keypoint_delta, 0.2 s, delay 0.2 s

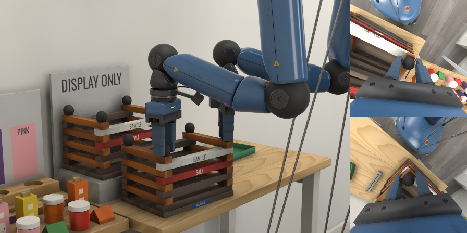R 138 347 1488, 0 100 0, 13 0 -99, 38. L -29 347 1337, 0 100 0, -49 -1 -87, 39. Base. Camera 1323, 0 19 98, 100 1 0

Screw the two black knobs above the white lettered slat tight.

R500500500455499469544499531 L499501499555500500448499504 B500500500
